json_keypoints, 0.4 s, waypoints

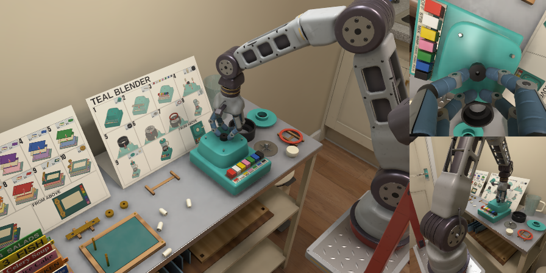R 817 127 120, 0 2 -100, 93 37 1, 22, tips 18 -19 146, 18 19 147, -18 9 143, -18 -9 143. Base. Camera 139 881 924, 56 -54 -63, -68 -73 2
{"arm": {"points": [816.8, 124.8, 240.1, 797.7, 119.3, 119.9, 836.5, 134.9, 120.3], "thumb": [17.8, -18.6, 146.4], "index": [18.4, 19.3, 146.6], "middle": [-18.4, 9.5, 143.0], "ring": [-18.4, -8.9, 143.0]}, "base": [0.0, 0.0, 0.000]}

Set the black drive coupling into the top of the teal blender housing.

{"arm": {"points": [797.4, 128.3, 239.8, 788.2, 136.8, 119.7, 810.7, 122.1, 120.0], "thumb": [18.0, -11.0, 143.7], "index": [19.4, 7.1, 142.7], "middle": [-18.4, 9.3, 142.8], "ring": [-18.4, -8.8, 142.8]}, "base": [0.1, 0.0, 0.000]}
